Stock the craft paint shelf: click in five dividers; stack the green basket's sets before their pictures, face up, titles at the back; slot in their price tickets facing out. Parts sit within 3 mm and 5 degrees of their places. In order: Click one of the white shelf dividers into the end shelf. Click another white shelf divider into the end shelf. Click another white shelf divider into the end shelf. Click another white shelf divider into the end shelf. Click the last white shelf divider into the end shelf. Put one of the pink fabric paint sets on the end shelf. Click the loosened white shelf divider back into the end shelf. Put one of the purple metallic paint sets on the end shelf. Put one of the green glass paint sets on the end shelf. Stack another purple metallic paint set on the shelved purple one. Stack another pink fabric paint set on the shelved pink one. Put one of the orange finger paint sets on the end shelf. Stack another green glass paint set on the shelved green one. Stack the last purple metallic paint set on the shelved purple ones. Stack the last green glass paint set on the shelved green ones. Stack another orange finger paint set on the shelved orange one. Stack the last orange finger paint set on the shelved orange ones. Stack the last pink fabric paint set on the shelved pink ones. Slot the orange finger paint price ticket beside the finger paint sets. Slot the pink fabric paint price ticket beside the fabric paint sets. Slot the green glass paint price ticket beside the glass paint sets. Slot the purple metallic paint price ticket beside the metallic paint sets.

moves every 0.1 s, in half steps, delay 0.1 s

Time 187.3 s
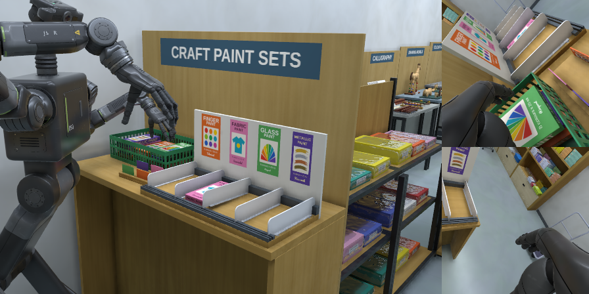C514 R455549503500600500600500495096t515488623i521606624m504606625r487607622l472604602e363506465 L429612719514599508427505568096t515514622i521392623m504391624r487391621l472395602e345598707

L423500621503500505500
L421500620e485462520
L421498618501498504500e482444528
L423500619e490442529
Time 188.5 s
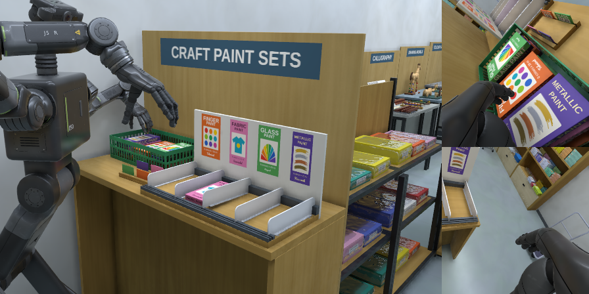C514 R455549504500600500600500495096t515488623i521606624m504606625r487607622l472604602e363505465 L396615770510599511427500568096t515514622i521392623m504391624r487391621l472395602e344581717

hold
hold
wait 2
L505498495
hold
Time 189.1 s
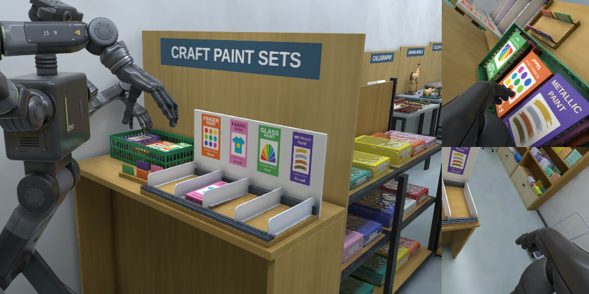C514 R455549504500600500600500495096t515488623i521606624m504606625r487607622l472604602e363505465 L396615770510599511427500568096t515514622i521392623m504391624r487391621l472395602e344581717

hold
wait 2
Lm500505501r500501500
Li498501500m500524498r500515501l500503502
Lt500499501i496501500m500550482r500546493l502529506
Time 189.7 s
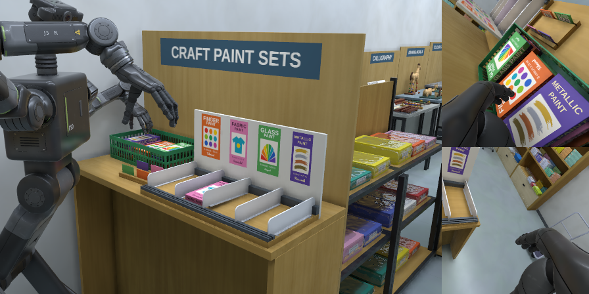C514 R455549504500600500600500495096t515488623i521606624m504606625r487607622l472604602e363505465 L396615769510599511427500568096t515514622i521392623m504394624r487392621l472395602e344581717

Li495502500m502556459r502564465l506559492
Lt500498501m502539455r503551448l507561463
Lm502516469r502523454l505536454
Ll502509468
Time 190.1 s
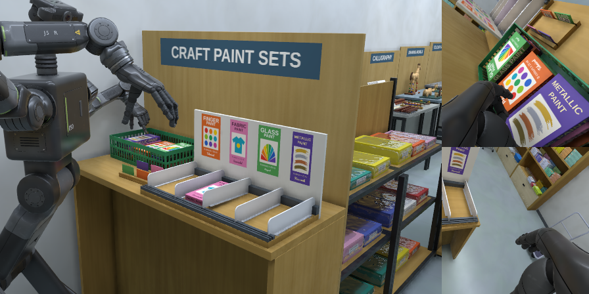C514 R455549504500600500600500495096t515488623i521606624m504606625r487607622l472604602e363505465 L396615769510599511427500568073t515513623i516395623m506455582r490460581l479460583e344581717

Lm500501496l500499487
Lm500500498
Lr500499499l500499497
hold
hold
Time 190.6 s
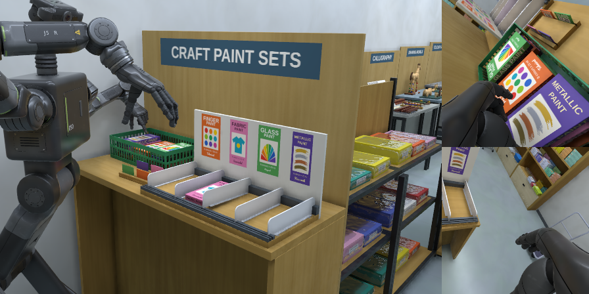C514 R455549504500600500600500495096t515488623i521606624m504606625r487607622l472604602e363505465 L396615769510599511427500568072t515512623i515395623m506456575r490460566l478461560e344581717

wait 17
L503492496t500494501i500507502
L505486491500498500500t500488501i500514502
L514480474498496500500t500485501i500517502
L524480455498494500500t500487500i500513500
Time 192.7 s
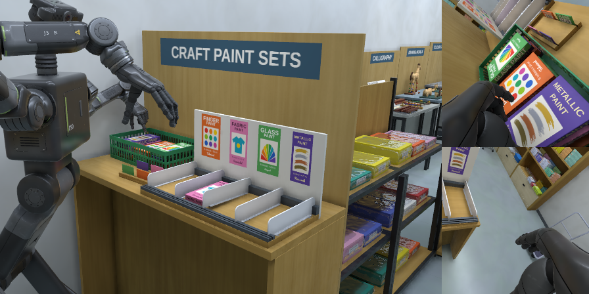C514 R455549504500600500600500495096t515488623i521606624m504606625r487607622l472604602e363505465 L397614768510599511426500568058t516504624i515405626m506456575r490460566l478461560e344581717

L540480427496492497500t500488500i500511500
L554482402494490497500t499487500i499511500e472540468
L562486385494488497500t500486500i500512500
L565490376492488497500t500489500i500512500
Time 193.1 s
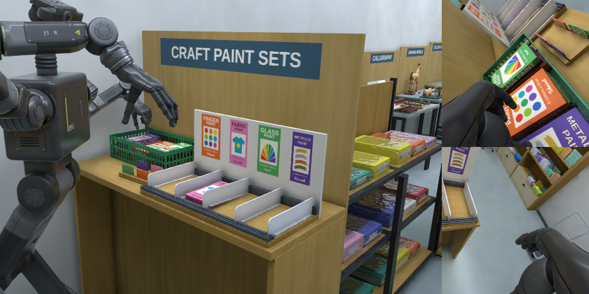C514 R455548504500600500600500495096t515488623i521606624m504606625r487607622l472604602e363505465 L405610753511599509423503563035t515488624i515420626m506456574r490460566l478461560e340587712

L568490374492486497500t500491500i500513500
L570492374492488497500t500492500i500511500
L572494375492490497500t500491500i500506500
L571498376490494497500t501496499i501507498
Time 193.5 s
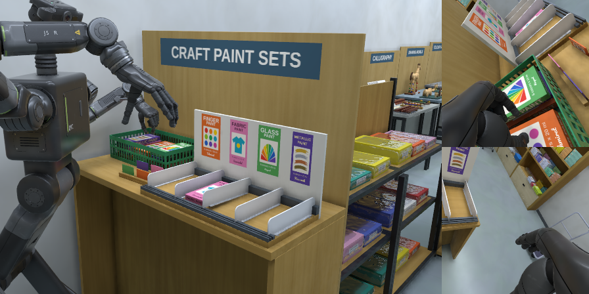C514 R455549503500600500600500495096t515488623i521606624m504606625r487607622l472604602e363505465 L418609728511599506418506556016t515476624i515434626m506456574r490460566l478461560e337595706

L573502379490500497500t502477493i504525491m500500497r500500498l500500498
L577508379490504497500t500498500i500501500m501500500r501500500l501500500e525508505
L579510382490508497500t500489497i501508497m500500499r500500499l501500499
L578510384488508496500t501486495i502509496m500500497r500500497l501500497
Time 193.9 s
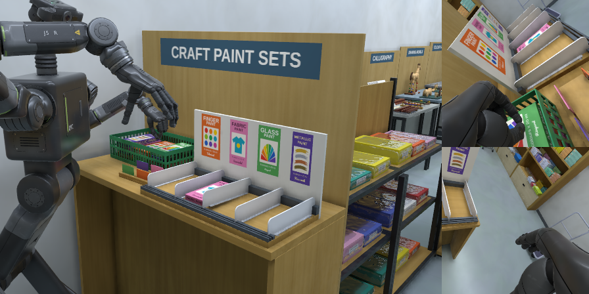C514 R455549503500600500600500495096t515488623i521606624m504606625r487607622l472604602e363505465 L432610704513599500418511556000t516464622i517446623m507456573r490460565l479461559e341598705

L580510384488510496500t499505502i498492502m500500501r500500501l500500501
L580512384490510497500m500500502
L578512384490510499500i498489503r500500502l500500502
L579512382490508499500i499496501
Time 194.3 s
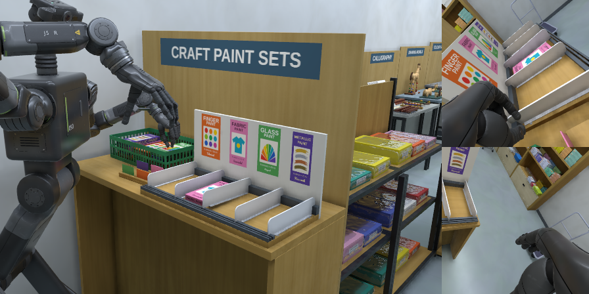C514 R455549503500600500600500495096t515488623i521606624m504606625r487607622l472604602e363505465 L448612681514599492422516560005t515467624i516439625m506456574r490460566l479461560e352598710

L580512384490508497500
L584512386492508497500e611504499
L590510389494506499500e624522477
L593508392496504501500e634538452
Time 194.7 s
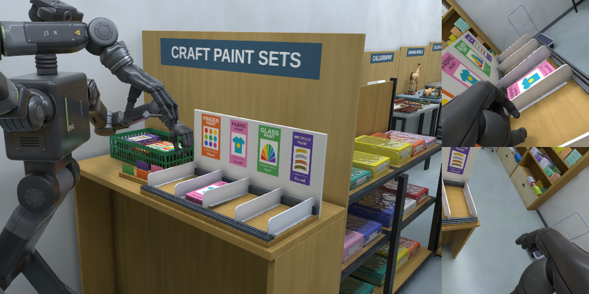C514 R455549503500600500600500495096t515488623i521606624m504606625r487607622l472604602e363505465 L463614657514598486426520564008t515470625i515437625m506456574r490460566l479461560e371596713

L599506396499504504500e636542432
L603506399501502504500
L604504401503502505500
L602506401503502506500
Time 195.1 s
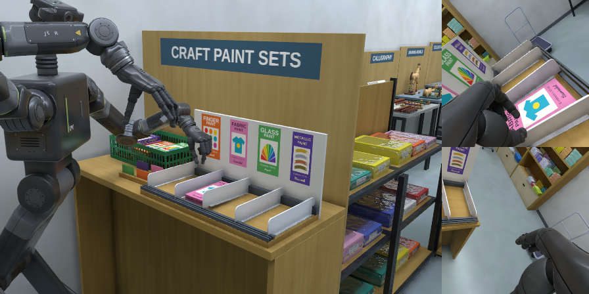C514 R456549503500600500600500495096t515488623i521606624m504606625r487607622l472604602e363506465 L482615637510598485427518565008t515470625i515437625m506456574r490460566l479461560e398604701

L600508403
L595512410501500504500
L578518428503500505500
L558522445
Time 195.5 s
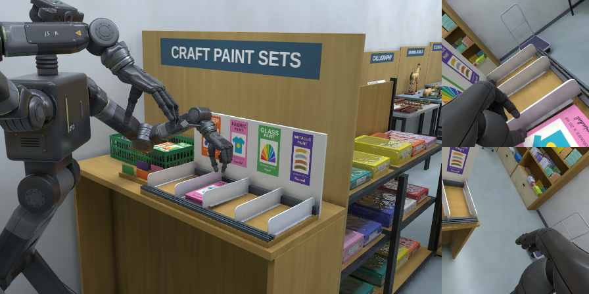C514 R456549503500600500600500495096t515488623i521606624m504606625r487607622l472604602e363506465 L501617618506599486427514567008t515470625i515437625m506456574r490460566l479461560e419604682

L534524470
L516520488
L504512501
hold
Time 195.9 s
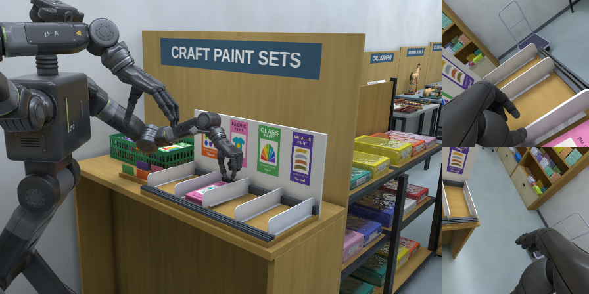C514 R456549503500600500600500495096t515488623i521606624m504606625r487607622l472604602e363506465 L507621611505599487427513567008t515470625i515437625m506456574r490460566l479461560e426603673

hold
hold
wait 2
L497500504
L497500506
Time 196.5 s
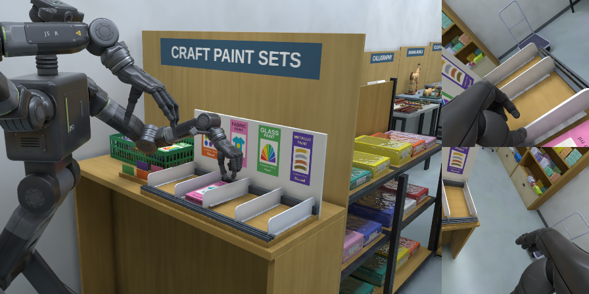C514 R456549503500600500600500495096t515488623i521606624m504606625r487607622l472604602e363506465 L507622611505599487427513567008t515470625i515437625m506456574r490460566l479461560e426603673

L497498506
hold
hold
L498504502
L498512502502500500500
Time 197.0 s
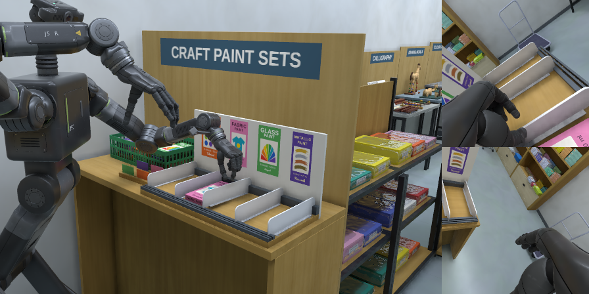C514 R456549503500600500600500495096t515488623i521606624m504606625r487607622l472604602e363506465 L507622612505599487427513567008t515470625i515437625m506456574r490460566l479461560e425603673

L498524502
L500532500502498500500
L500536500502498500500
L500534500
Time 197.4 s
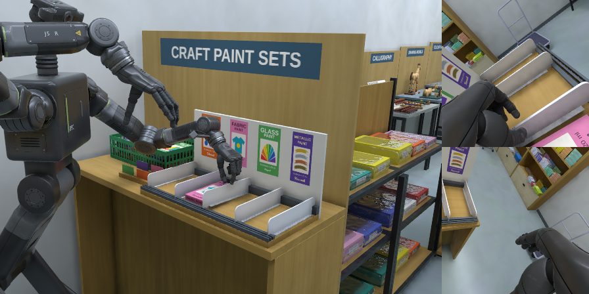C514 R456549503500600500600500495096t515488623i521606624m504606625r487607622l472604602e363506465 L507626612505599488426512566008t515470625i515437625m506456574r490460566l479461560e424604673

L498526502
L498518502
hold
hold
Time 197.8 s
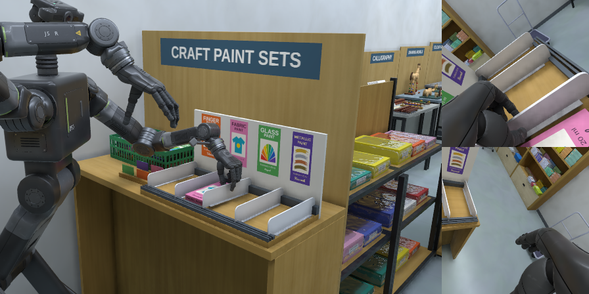C514 R456549503500600500600500495096t515488623i521606624m504606625r487607622l472604602e363506465 L507632612505599489426511566008t515470625i515437625m506456574r490460566l479461560e423606672

hold
Lt500496500i500503500
Lt500494500i500505500
L500498502t500494500
Lt500494500i501505500
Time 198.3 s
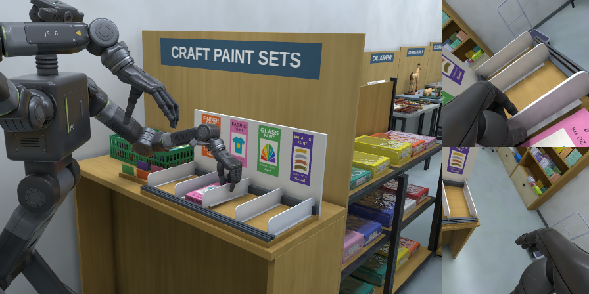C514 R456549503500600500600500495096t515488623i521606624m504606625r487607622l472604602e363506465 L507632612505599489426511566004t515467625i515439626m506456574r490460566l479461560e423606672

Lt500495500i501505500
Lt500495500i501505500
Lt500495500i500505500
Lt501494498i501505498
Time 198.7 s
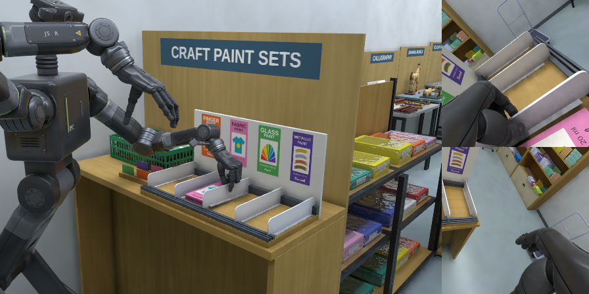C514 R456549503500600500600500495096t515488623i521606624m504606625r487607622l472604602e363506465 L507632612505599489426511566000t515461625i516444626m506456574r490460566l479461560e423606672

Lt501486494i502513494m500500497r500500498l500500498
Lt503478490i504521490r500500497
Lt502477490i504522490m500500497l501500497
Li504522490m500500497r500500497
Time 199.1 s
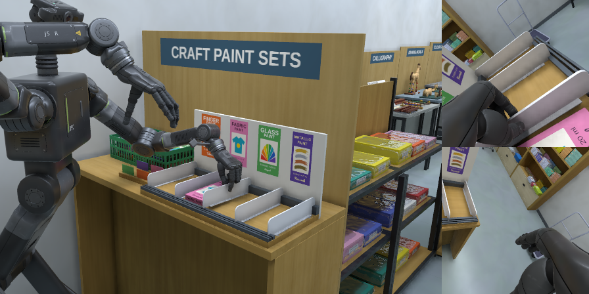C514 R456549503500600500600500495096t515488623i521606624m504606625r487607622l472604602e363506465 L507632612505599489426511566000t515459624i516446625m506456572r490460564l479461558e423606672

Lm500500497r500500497l501499498
Lm500500497l500500498
Lm500500497r500500497l500500498
hold
Lm500500497r500499497l500499498
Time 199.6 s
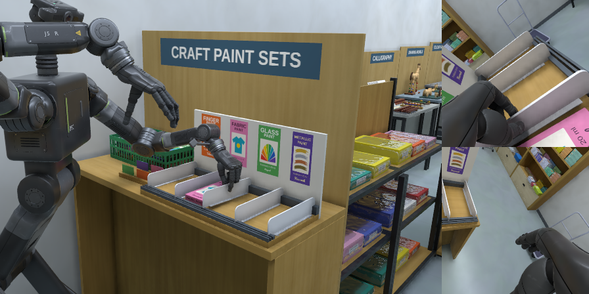C514 R456549503500600500600500495096t515488623i521606624m504606625r487607622l472604602e363506465 L507632612505599489426511566000t515459624i517446625m506456567r490460560l479460554e423606672

hold
Lm500500497l500499498
L497498504500502500500r499499498l500499498
hold
L495500505500504500500m500499499
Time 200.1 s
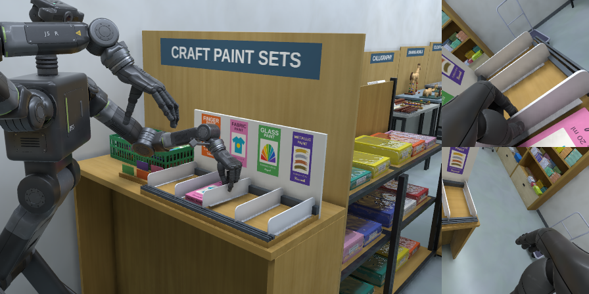C514 R456549503500600500600500495096t515488623i521606624m504606625r487607622l472604602e363506465 L507632612505599489426511567000t515459624i517446625m506456564r490459557l478459552e423606672

L495500505500504500500m500499499r500498499
L495500505500504500500
L495500505500504500500
L495500505500504500500
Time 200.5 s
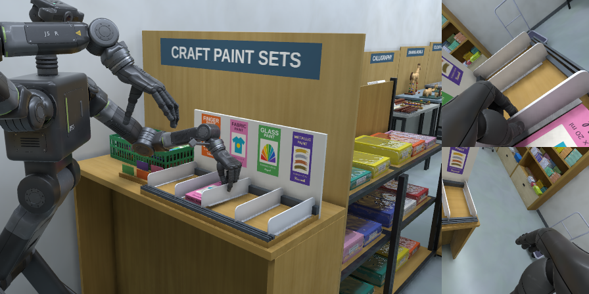C514 R456549503500600500600500495096t515488623i521606624m504606625r487607622l472604602e363506465 L506633613505599489428511568000t515459624i517446625m506455563r490457556l478458551e423606673

L495502503502502498500
L498504500505498497500
L501506496505496497500
L501504496502496498500
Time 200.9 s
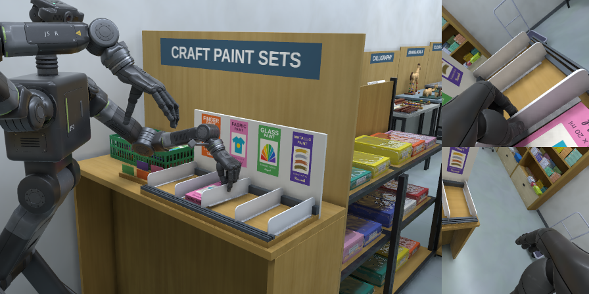C514 R456549503500600500600500495096t515488623i521606624m504606625r487607622l472604602e363506465 L506633613506599491428511569000t515459624i517446626m506455563r490457556l478458551e422606673

hold
hold
hold
hold
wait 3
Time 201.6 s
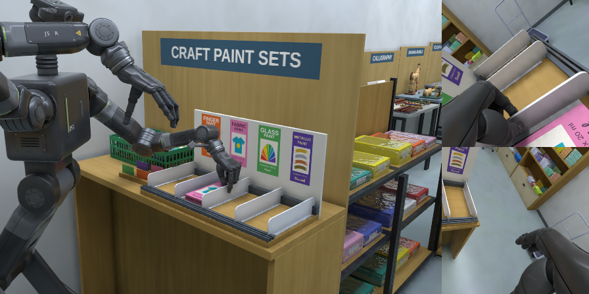C514 R456549503500600500600500495096t515488623i521606624m504606625r487607622l472604602e363506465 L507634612507599491427511568000t515459624i517446626m506455563r490457556l478458551e422607673

L498500500t504473487i505527485
L498504500502500498500t507458473i509541470m500500501r500500501l500500501
L498510500t509450462i512548459
L498514500t510450461i513547459
L498518500i513548458m500500499r500500499l500500499
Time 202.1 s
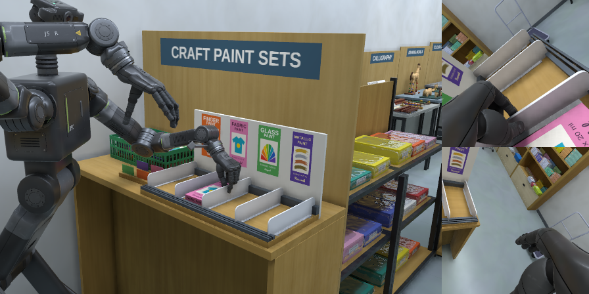C514 R456549503500600500600500495096t515488623i521606624m504606625r487607622l472604602e363506465 L507634612508599492427511568000t515458624i516446625m506455564r490457557l478458552e422607672

L500522500t509453463i513550457
L502528498t509454465
L503532496
L503536496t509454463i513551459
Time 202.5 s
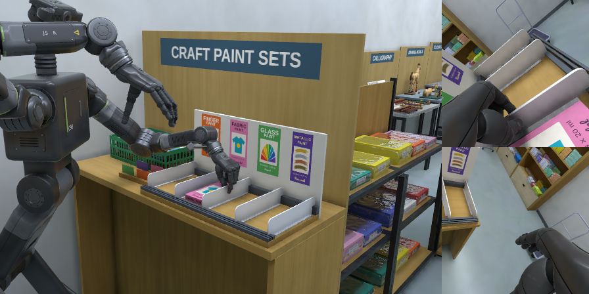C514 R455548503500600500600500496096t515488623i521606624m504606625r487607622l472604602e363506465 L506634613509599492427512568000t515455622i516443625m507455563r490457556l478458551e421607673

L503542496
hold
L505538497
L505526497
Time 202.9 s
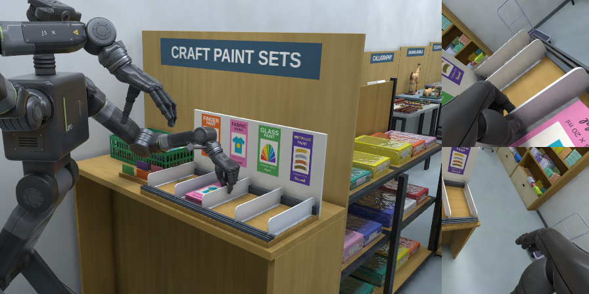C514 R454548504500600500600500496096t515488623i521606624m504606625r487607622l472604602e364505465 L506635613510599491427513567000t515454622i516443625m507455563r490457556l478458551e421608673

L505512497
L505504495
L505498495
L505496495
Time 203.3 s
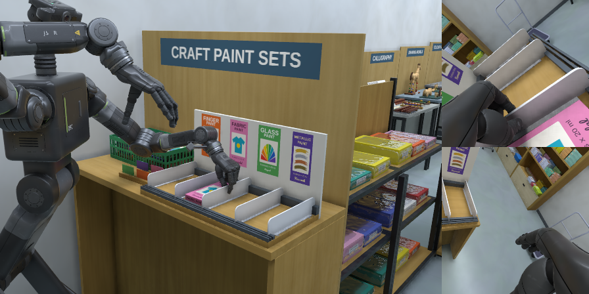C514 R456549503500600500600500495096t515488623i521606624m504606625r487607622l472604602e364505465 L506635613508599492427511568000t515454622i516443625m507455563r490457556l478458551e422607673

hold
L505498495
hold
hold
hold
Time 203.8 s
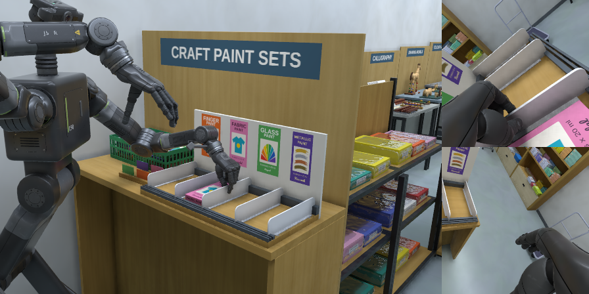C514 R455549503500600500600500495096t515488623i521606624m504606625r487607622l472604602e363506465 L506634613507599492427511568000t515454622i516442625m507455563r490457556l478458551e422607673

hold
L505504495
L505510495
L505518497
L505524497
L505530497
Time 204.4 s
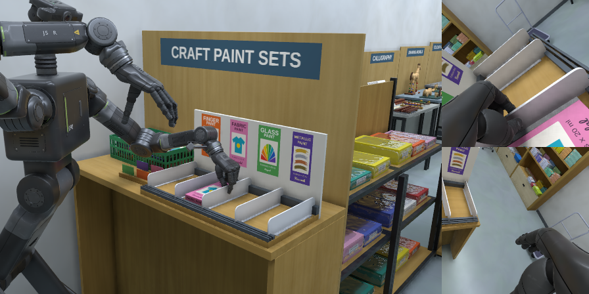C514 R455548503500600500600500495096t515488623i521606624m504606625r487607622l472604602e363506465 L506635613509599492427512568000t515454622i516442625m507455563r490457556l478458551e422607673

L505536495
L505544495
L505548497
L505550497
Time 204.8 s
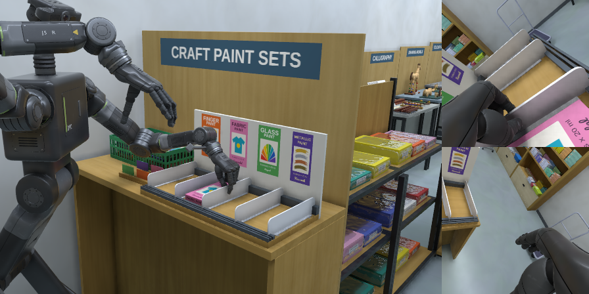C514 R454548504500600500600500496096t515488623i521606624m504606625r487607622l472604602e363505465 L506635613510599491427514567000t515453622i516442625m507455563r490457556l478458551e421608673

L505546495
L505530495
L507514495
L507502495
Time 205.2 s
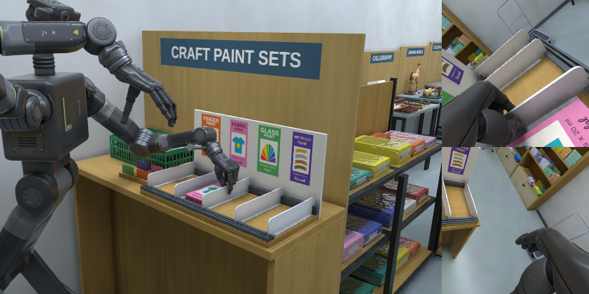C514 R455548504500600500600500495096t515488623i521606624m504606625r487607622l472604602e364505465 L506635613509599491427513568000t515453621i516442625m507455563r490457556l478458551e421608673

L505496495
L505494495
hold
hold
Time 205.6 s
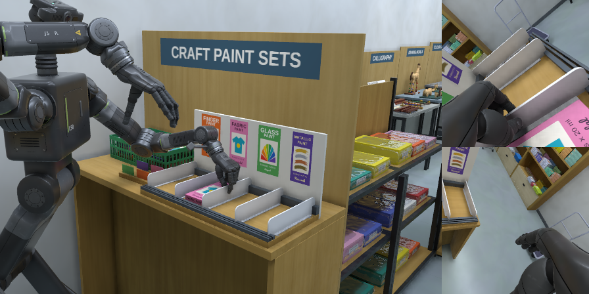C514 R456549503500600500600500495096t515488623i521606624m504606625r487607622l472604602e363506465 L506635613507599492427511568000t515453621i516442625m507455563r490457556l478458551e422607673

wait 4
L505502493
L505508495
L505514495
L505520495
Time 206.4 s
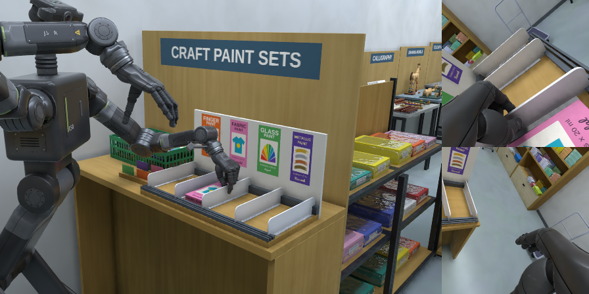C514 R455548503500600500600500495096t515488623i521606624m504606625r487607622l472604602e363506465 L506635613508599492427511568000t515453621i516442625m507455563r490457556l478458551e421607673

L505526495t509456465
L507532495
L507538495
L505544495
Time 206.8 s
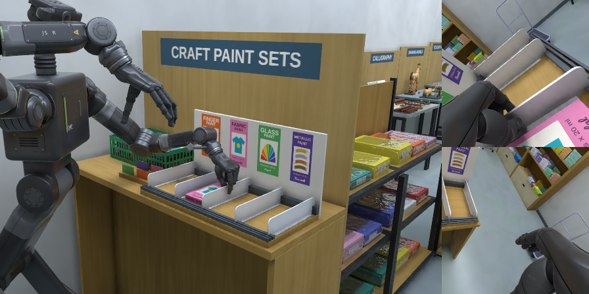C514 R455548504500600500600500495096t515488623i521606624m504606625r487607622l472604602e363505465 L506635613509599491427513568000t515453621i516442625m507455563r490457556l478458551e421608673

L505550495
L507556495
hold
L505552495
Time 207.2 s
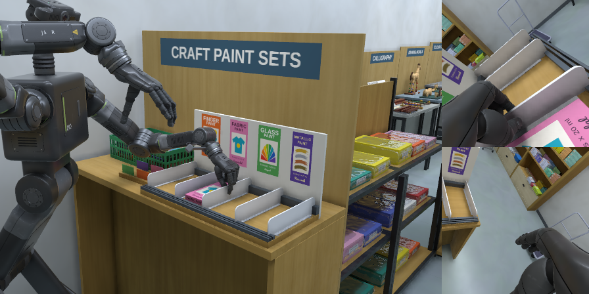C514 R454548504500600500600500496096t515488623i521606624m504606625r487607622l472604602e364505465 L506635613511599491427514567000t515453621i516442625m507455563r490457556l478458551e421608673

L505528493
L505510493
L505496493
L505488493
